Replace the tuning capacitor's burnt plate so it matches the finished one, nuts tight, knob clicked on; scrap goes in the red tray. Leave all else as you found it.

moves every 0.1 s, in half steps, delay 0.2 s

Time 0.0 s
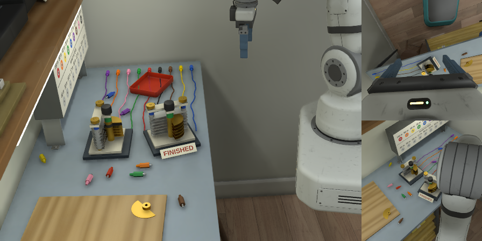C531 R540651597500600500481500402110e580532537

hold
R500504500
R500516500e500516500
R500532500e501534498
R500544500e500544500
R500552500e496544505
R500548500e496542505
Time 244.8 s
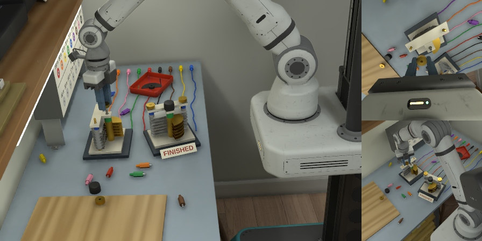C531 R432689589501600499536501593025e510576584

R472506564
R482514543
R491518524
R497514509
hold
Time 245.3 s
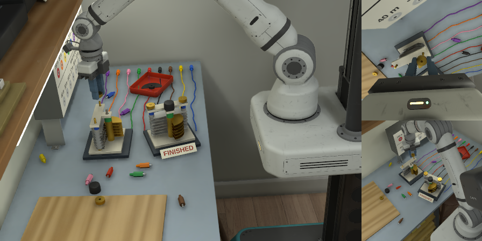C531 R425691607501600499534501594025e504583594

hold
hold
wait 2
R500502500
R502506501
R502508501
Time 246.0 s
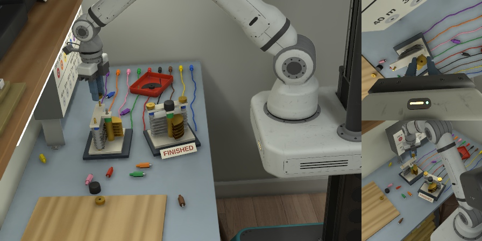C531 R425692607500600499534501594025e503584594

R502510501
R502510501
R500510500
R500508500
R500508500
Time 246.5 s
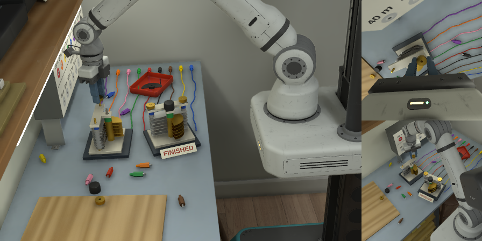C531 R425694607500600499534501594025e502584595

R500508500
R500510500
R500508500
R500508500
R500506500
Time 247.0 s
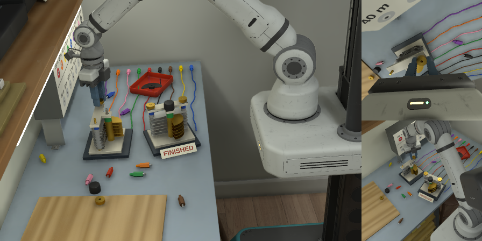C531 R425697607500600499534501594025e501586595

R500504500
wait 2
R500504500503544499500
R500504500503590499500
R500504500503608499500
R500504500503610499500
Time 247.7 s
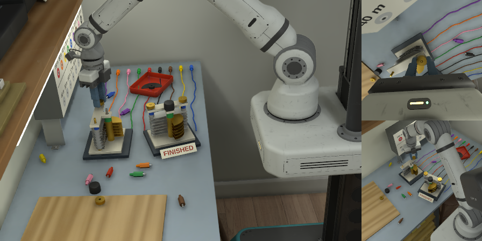C531 R425698607500600499546500589025e501586595

R502504501503610499500
R502504501501610498500
R502504501501610498500
R502504501501610496500
R502504501501610496500
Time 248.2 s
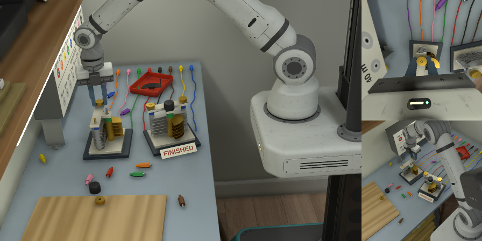C531 R425698607500600499600500508025e501586595

R504504501501610496500
R504504501501610498500
R504504501501610498500
R504504501501610496500
R504504499501612496500
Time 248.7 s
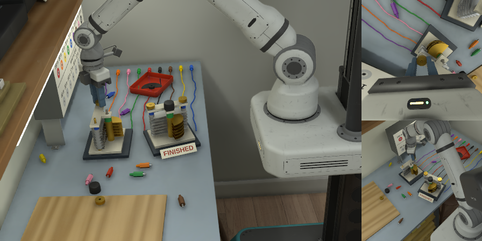C531 R424698607500600500559500419025e501586595

R504504499501612498500
R504506499501610498500
R504506499501610498500
R504506499501610498500
R503506497501610498500
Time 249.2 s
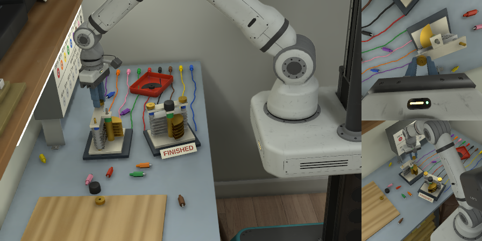C531 R424698607500600500461500408025e500586595

R503506497501610498500
R503506497501610498500
R503506497501610498500
R503506497499610497500
R501506496499610497500
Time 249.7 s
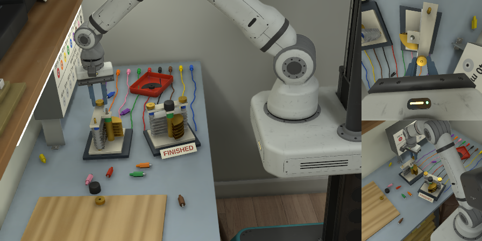C531 R425698608500600500401500486025e501586595

R501506496501610498500
R501506498501604498500
R501506498499566497500
hold
hold
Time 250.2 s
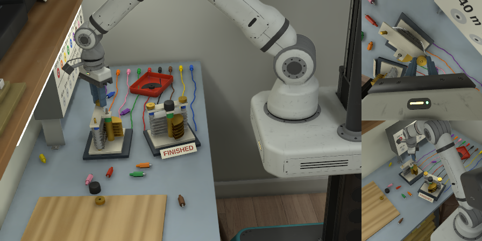C531 R425698607500600500435500576025e501586595

hold
R500500500500500500500
hold
hold
hold
R500502500499456497510
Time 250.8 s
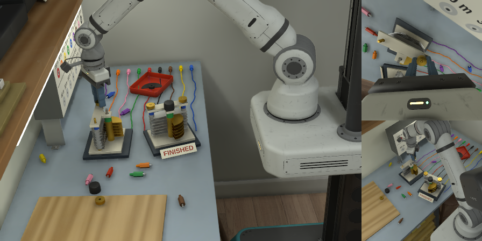C531 R425698607500600500443500582025e501586595

R501504498499410497508
R501504498498392499500
R501504498498390499500
R500500500500392500500
R500498500500392500500
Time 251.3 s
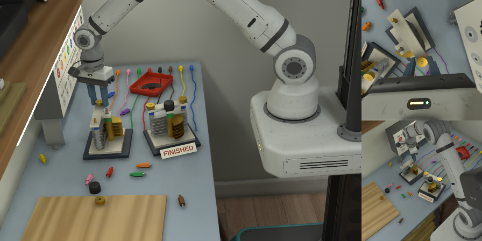C531 R425699607501600499405501532033e500586595

R500498500498390499500
R502498501497390501500
R502500501497392501500
R500498500500392500500
R500498500500392500500
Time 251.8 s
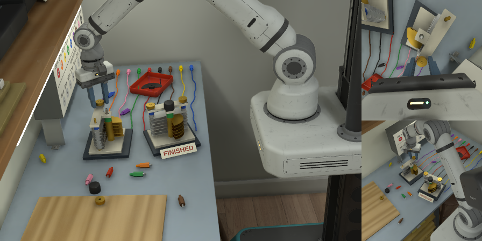C531 R425698607501600499424500436033e500586595

R501500498498392499500
R500500500498390499500
R500500500499390502500
R502498501499392502500
R502498501500392500500
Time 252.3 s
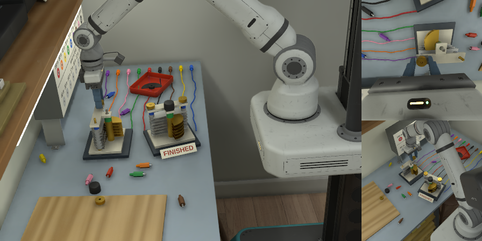C531 R425698607501600500516499401033e500586595

R500498500500392500500
R498500499498390499500
R500498500498390499500
R502500501499392502500
R500500500499392502500
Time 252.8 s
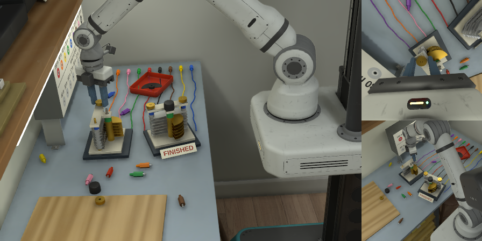C531 R425698607501600500593499462033e500586595

R500498500498392499500
R500498500498392499500
R500500500499390502500
R500498500499390502500
R500498500500406500467
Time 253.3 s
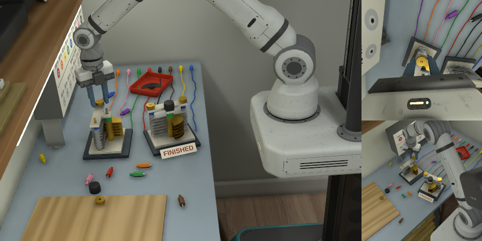C531 R425698607501600500580499559033e500586595

R500498500500482500500
R502500501500564500500
R502500501500602500500
R500500500501610498500
R502500501501610498500
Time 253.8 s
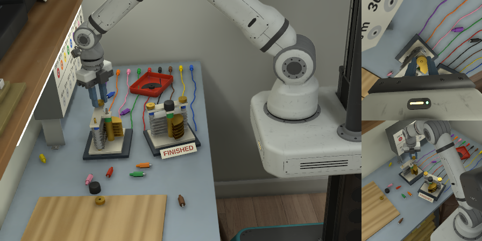C531 R425698607500600500570500571026e501586595

R502500501503608499500
R502500501503608499500
R502500501503608499500
R502500501501610498500
R502500501501610498500
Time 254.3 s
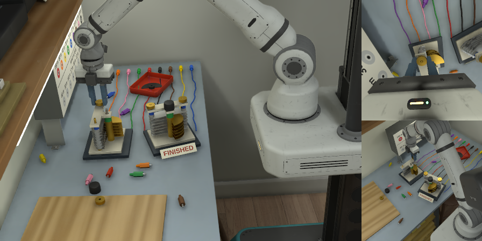C531 R425698607500600500597500477025e501586595

R502500501501608498500
R502500501501608498500
R503500499501608498500
R503500499501608498500
R503500499501610498500
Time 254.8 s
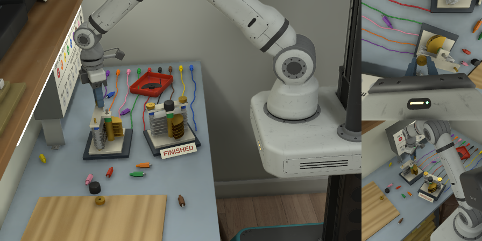C531 R424698607500600500531500405025e501586595

R503500499501610498500
R503500499501608498500
R503500499501608498500
R503500499501610498500
R503500499501610498500
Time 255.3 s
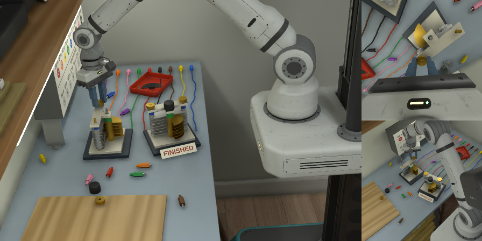C531 R425698607501600500434500424025e500586595

R503500499503608499500
R503500499503608499500
R503500499501608498500
R503500499501608498500
R503500499501610498500
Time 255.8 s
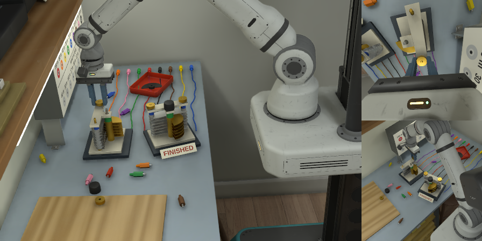C531 R425698607500600499401500517025e501586595

R503500499501602498500
R503500499501564498500
hold
hold
hold
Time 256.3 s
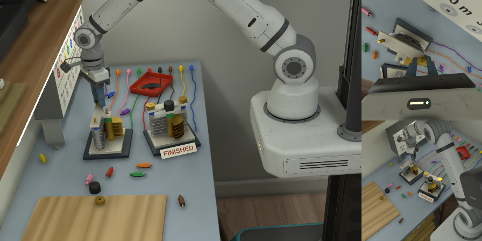C531 R425698607500600500444500583025e501586595

R500500500500500500500
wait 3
R503500499501454498510
R503500499499408497509
R503500499498392499500
R500500500497390501500
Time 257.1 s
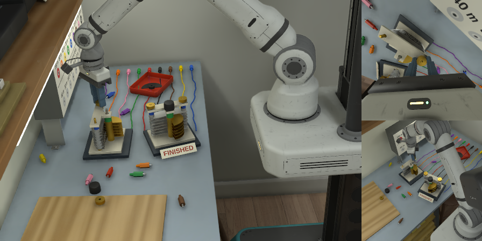C531 R425698607500600500426500568027e501586595

R500500500500390500500
R500498500500392500500
R500498500498392499500
R500500500498390499500
R500500500498390499500
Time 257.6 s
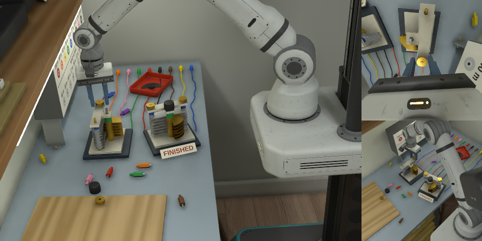C531 R425698607501600500404501472034e500586595

R500500500499392502500
R502500501499392502500
R502500501498392499500
R500498500498392499500
R500500500499390502500
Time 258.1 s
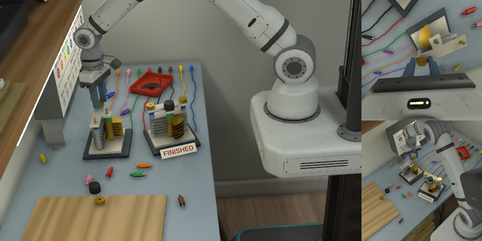C531 R425698607501600500475500403034e500586595

R500500500499390502500
R500500500500392500500
R500500500500392500500
R502498501498390499500
R502498501498390499500
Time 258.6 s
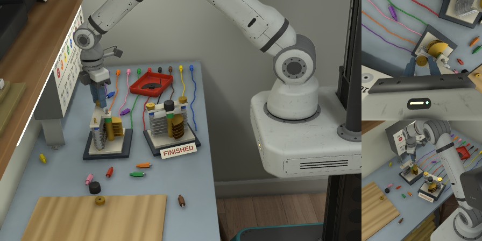C531 R425698607501600500570499428034e500586595

R500500500499392502500
R500500500499392502500
R500498500500392500500
R500500500498392499500
R501500498497392501500
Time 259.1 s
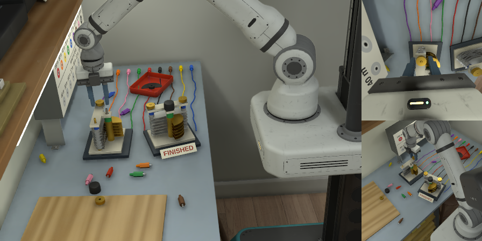C531 R425698607501600500597499523034e500586595

R500500500497390501500
R500498500500406500466
R500500500500482500500
R500500500500564500500
R502500501502602501500
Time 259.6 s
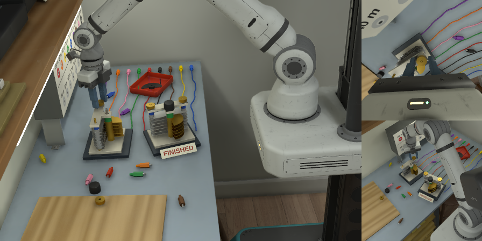C531 R425698607501600500543500590034e500586595

R500500500502608501500
R500500500500608500500
R500498500501610498500
R502500501501610498500
R502500501503608499500
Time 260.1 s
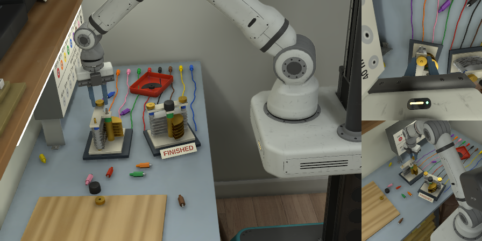C531 R425698607500600499598500518027e500586595

R502500501501608498500
R502498501501608498500
R504498501501608498500
R504500501501610498500
R504500501501610498500
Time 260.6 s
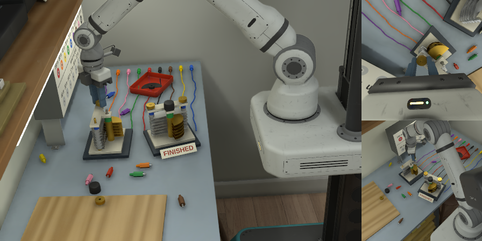C531 R424698607500600500566500425026e500586595

R504500499501608496500
R504500499501608496500
R504498499501608498500
R504498499501610498500
R503498499501610498500
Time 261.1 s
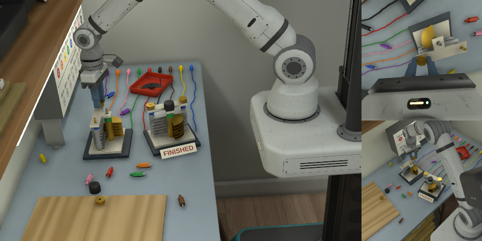C531 R424698607500600499470499405026e500586595

R503500499501608498500
R503500497501608496500
R503498497501608496500
R503498497501608496500
R503498497501610496500
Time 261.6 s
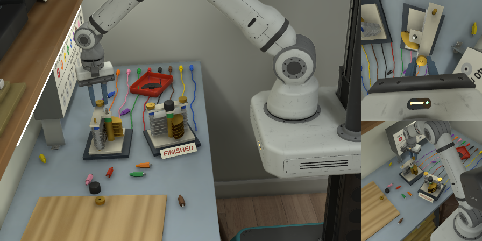C531 R425698607500600499403500476026e501586595

R501500496501610498500
R501498498499608497500
R501498498499600497500
R501498498499564497500
hold
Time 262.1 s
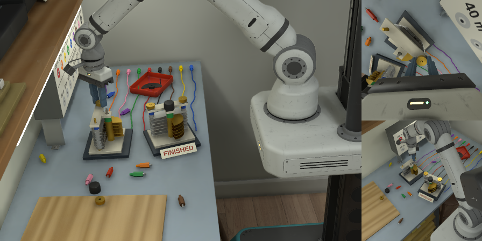C531 R425698607500600500429500570026e501586595

R501498498499504497500
hold
hold
R501498498499454497510
R501498498498408499507
R501498498498392499500
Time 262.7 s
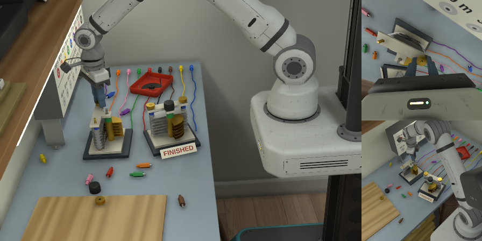C531 R425698607500600500444500583026e501586595

R500500500498390499500
R500500500498390499500
R502500501498392499500
R502500501500392500500
R500500500500390500500
